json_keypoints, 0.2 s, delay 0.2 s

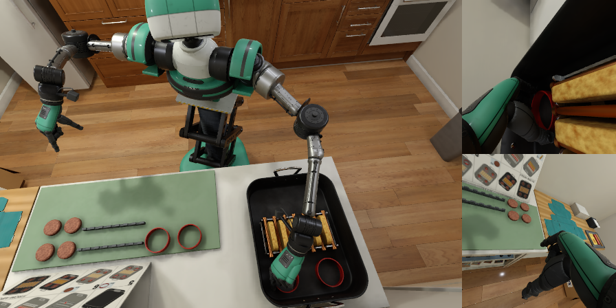R 466 -349 201, 0 0 -100, 98 -18 0, 65, tips 15 -7 125, 15 101 125, 6 44 74, -10 40 66, -21 39 60. L 654 510 25, 28 35 -89, -80 60 -2, 60, tips 15 4 124, 15 -98 126, 6 -44 68, -10 -41 60, -22 -41 55. Base. Camera 721 369 846, -48 -17 -86, -30 95 -2
{"right": {"points": [465.7, -349.3, 320.8, 424.1, -341.0, 200.8, 507.3, -356.5, 200.8], "thumb": [15.1, -7.3, 124.5], "index": [14.9, 101.3, 125.1], "middle": [6.2, 43.5, 74.3], "ring": [-9.7, 40.1, 66.0], "little": [-20.9, 38.8, 59.8]}, "left": {"points": [620.2, 468.0, 132.5, 621.8, 534.3, 24.8, 686.0, 486.5, 26.1], "thumb": [15.1, 4.1, 124.1], "index": [15.1, -97.7, 126.2], "middle": [6.4, -44.3, 67.6], "ring": [-9.5, -40.9, 60.0], "little": [-21.6, -40.5, 54.5]}, "base": [0.0, 0.0, 0.000]}

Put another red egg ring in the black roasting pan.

{"right": {"points": [465.6, -349.2, 320.9, 423.9, -340.9, 200.9, 507.3, -356.4, 200.9], "thumb": [15.1, -7.3, 124.7], "index": [14.9, 101.3, 125.4], "middle": [6.2, 43.0, 74.0], "ring": [-9.8, 40.1, 65.2], "little": [-20.7, 38.7, 59.8]}, "left": {"points": [620.2, 468.1, 134.3, 620.7, 535.3, 26.6, 687.3, 485.7, 27.9], "thumb": [15.2, 6.6, 124.1], "index": [15.1, -100.3, 125.0], "middle": [6.4, -43.3, 72.2], "ring": [-9.5, -39.3, 63.6], "little": [-20.6, -38.9, 58.1]}}
